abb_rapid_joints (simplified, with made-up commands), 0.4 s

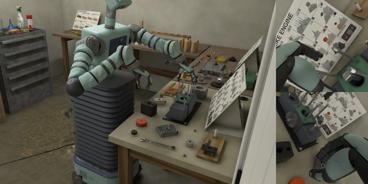R joints 34 61 -10 137 96 -108 69, 416 -221 192, 0 0 -100, 91 42 0, 23, tips 12 21 105, 18 57 105, 4 57 105. L joints 81 18 -50 82 77 -127 109, 575 -12 193, 0 13 -99, -100 -7 0, 81, tips 13 8 104, 18 -85 106, 4 -88 105. Torso joints 235. Base. Camera 979 -1270 694, -45 79 -41, 86 50 3
T_ROB_R: MoveAbsJ [34.0,60.8,-10.1,136.9,96.0,-108.4,68.5], v10, fine, tool0;
T_ROB_R: g_MoveTo 22.9;
T_ROB_R: Set_thumb [12.2,21.5,104.7];
T_ROB_R: Set_index [17.7,57.1,105.2];
T_ROB_R: Set_middle [3.5,56.7,105.4];
T_ROB_L: MoveAbsJ [81.0,18.0,-50.3,82.3,76.7,-127.4,108.6], v10, fine, tool0;
T_ROB_L: g_MoveTo 80.6;
T_ROB_L: Set_thumb [13.2,7.5,103.8];
T_ROB_L: Set_index [17.5,-84.9,105.6];
T_ROB_L: Set_middle [3.6,-88.0,105.1];
Set_torso [235.5];
Set_base [0.0,0.0,0.0];

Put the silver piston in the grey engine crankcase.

T_ROB_R: Set_thumb [12.3,21.3,104.8];
T_ROB_R: Set_index [17.7,56.8,105.3];
T_ROB_R: Set_middle [3.5,56.9,105.5];
T_ROB_L: MoveAbsJ [76.2,29.2,-47.1,93.3,83.7,-134.1,116.7], v200, fine, tool0;
T_ROB_L: g_MoveTo 60.1;
T_ROB_L: Set_thumb [12.3,-4.8,104.4];
T_ROB_L: Set_index [17.5,-77.6,105.2];
T_ROB_L: Set_middle [3.6,-77.0,105.1];
